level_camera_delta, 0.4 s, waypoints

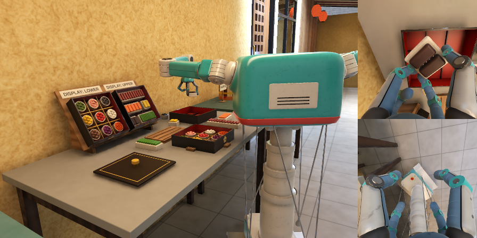R 754 294 1504, 1 100 0, 5 0 -100, 80, tips 0 -47 123, 47 0 123, 0 46 123, -46 0 123. L 47 252 1690, 0 100 0, 100 0 8, 68, tips 0 62 124, 8 0 124, 0 -19 91, -9 0 123. Base. Camera 1188, -1 24 97, 100 4 0

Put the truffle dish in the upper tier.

R500500500500501500499t500500500i500500500m500499500r501500500 L507501515500552500485t500488502i498500499m500500501r501500499 B500500500
